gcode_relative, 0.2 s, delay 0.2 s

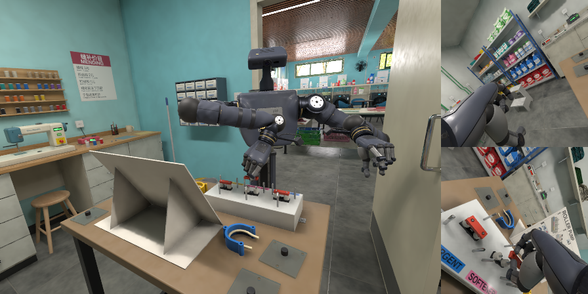R 443 -138 119, -17 -33 -93, 89 -45 0, 4, tips 18 33 106, 18 60 108, 7 45 65, -10 42 58, -21 41 53. L 537 218 153, 46 -6 -89, -88 12 -47, 41, tips 15 -8 117, 15 -85 119, 6 -43 74, -10 -40 66, -21 -39 59. Base. Camera 1115 -228 415, -97 -2 -25, -1 100 -7

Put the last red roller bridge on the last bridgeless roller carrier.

T1 G91 G1 X0.1 Y0.0 Z-9.7 A0.0 B0.0 C0.0 S0.0
T2 G91 G1 X0.0 Y0.0 Z0.0 A0.0 B0.0 C0.0 S41.5
